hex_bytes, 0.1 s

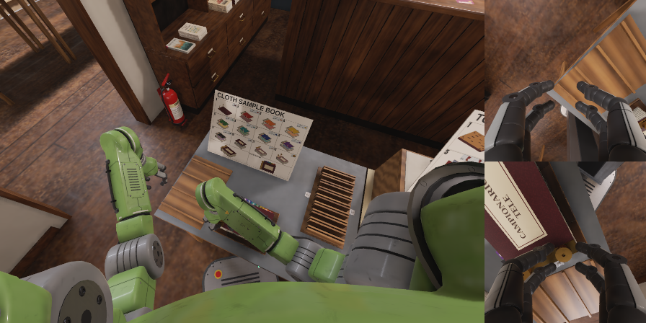R -81 780 201, 0 100 0, -77 0 -64, 31, tips 18 -24 147, 18 24 147, -18 24 147, -18 -24 147. L -334 706 322, -1 100 1, 95 0 32, 34, tips 18 25 147, 18 -25 147, -18 -25 147, -18 25 146. Base. Head -10 60. Camera 1654, 0 87 50, 100 0 0

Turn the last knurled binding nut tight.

7D98007FB7FE8006F0C0E800800800800800800800800800800800800800800800800800800BA5800800800800800800800800800800800800800800800800800
